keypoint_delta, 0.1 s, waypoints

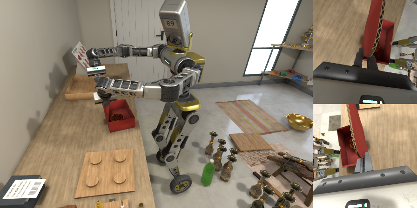R -339 496 1000, 24 82 -52, -93 3 -38, 3. L -260 520 823, -19 82 54, 93 -4 38, 13. Base. Camera 706, 2 53 85, 100 -3 0

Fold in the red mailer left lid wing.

R500500499495502499503501502 L498498498488501495512499505 B500500500
